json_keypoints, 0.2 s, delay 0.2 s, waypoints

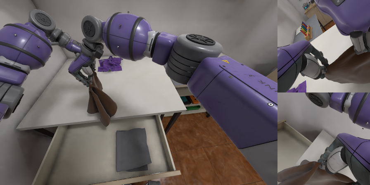R 466 231 1039, 0 0 -100, -21 98 0, 0, tips 13 40 123, 22 48 125, 3 48 126, -12 47 122. L 589 258 1038, 4 1 -100, -21 98 1, 0, tips 15 -51 120, 25 -55 125, 5 -36 118, -10 -43 55. Base. Head 0 49. Camera 159 0 1326, 66 0 -75, 0 -100 0
{"right": {"points": [466.5, 231.1, 1158.8, 468.1, 221.0, 1038.8, 464.0, 240.6, 1038.8], "thumb": [13.4, 39.5, 123.3], "index": [21.7, 48.4, 125.1], "middle": [3.2, 48.1, 125.9], "ring": [-12.3, 47.1, 121.7]}, "left": {"points": [585.0, 256.7, 1158.2, 587.2, 268.0, 1038.3, 591.4, 248.5, 1038.2], "thumb": [15.0, -50.8, 120.0], "index": [25.2, -54.7, 125.1], "middle": [4.8, -35.8, 118.4], "ring": [-9.9, -42.7, 55.4]}, "base": [0.0, 0.0, 0.000], "head": [0.002, 0.850]}

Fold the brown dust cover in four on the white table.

{"right": {"points": [465.0, 232.6, 1152.3, 466.1, 223.0, 1032.3, 463.0, 242.7, 1032.3], "thumb": [21.8, 81.6, 97.4], "index": [17.2, 21.2, 109.9], "middle": [5.3, 33.7, 116.8], "ring": [-12.0, 47.3, 121.5]}, "left": {"points": [585.0, 252.9, 1153.2, 587.7, 264.1, 1033.3, 590.9, 244.4, 1033.2], "thumb": [21.4, -80.9, 99.4], "index": [18.6, -33.4, 114.5], "middle": [3.7, -28.9, 112.9], "ring": [-9.9, -42.8, 55.3]}, "base": [-0.5, 0.4, 0.000], "head": [0.014, 0.850]}
